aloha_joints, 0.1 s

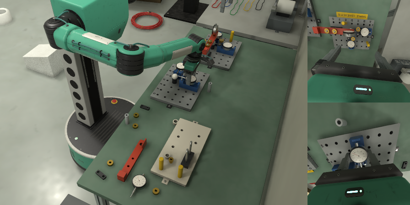R joints 95 6 -105 84 -83 77 71, 575 72 75, -1 0 -100, 10 -99 0, 55. L joints 104 71 -87 94 96 -106 23, 551 502 272, 0 0 -100, 0 100 0, 110. Torso joints 599. Base. Camera 1019 -975 1028, -38 60 -71, 85 53 0
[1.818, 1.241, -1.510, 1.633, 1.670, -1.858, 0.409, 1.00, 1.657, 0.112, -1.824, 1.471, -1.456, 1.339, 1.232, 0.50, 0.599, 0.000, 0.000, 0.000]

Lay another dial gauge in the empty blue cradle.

[1.818, 1.242, -1.510, 1.633, 1.670, -1.858, 0.409, 1.00, 1.651, 0.110, -1.828, 1.469, -1.461, 1.334, 1.232, 0.40, 0.599, 0.000, 0.000, 0.000]
